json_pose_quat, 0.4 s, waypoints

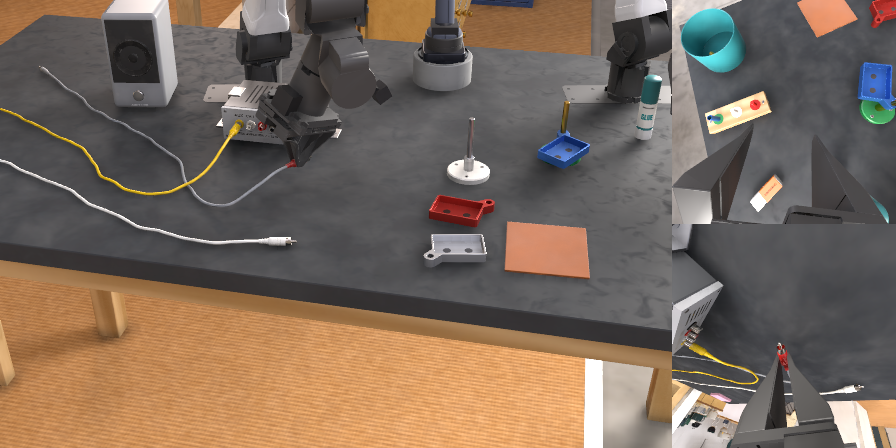R 358 -218 42, 3 -42 -91, 66 69 -29, 10. L 320 330 97, 51 -23 -83, -65 -73 -20, 75. Camera 1470 -117 650, -84 -4 -54, -4 100 -1
{"right": {"position": [0.358, -0.218, 0.042], "rotation": [0.089, 0.343, 0.915, -0.195], "gripper": 0.010}, "left": {"position": [0.320, 0.330, 0.097], "rotation": [0.010, 0.884, -0.365, 0.292], "gripper": 0.075}}

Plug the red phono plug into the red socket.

{"right": {"position": [0.321, -0.273, 0.043], "rotation": [0.096, 0.133, 0.956, -0.244], "gripper": 0.000}, "left": {"position": [0.320, 0.329, 0.097]}}
